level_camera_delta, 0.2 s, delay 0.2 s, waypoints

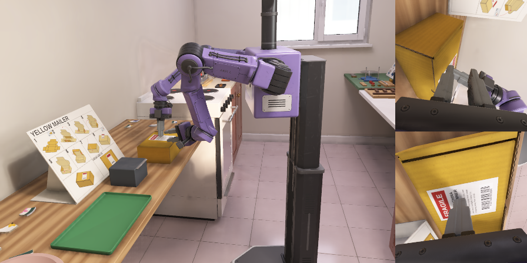R -199 503 1594, -5 98 -20, 97 0 -23, 0. L -146 474 1467, -77 23 60, -25 -97 6, 27. Base. Camera 1439, -1 30 95, 100 5 0

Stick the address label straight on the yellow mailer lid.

R535500490500500500500 L440480400500501499510 B500500500
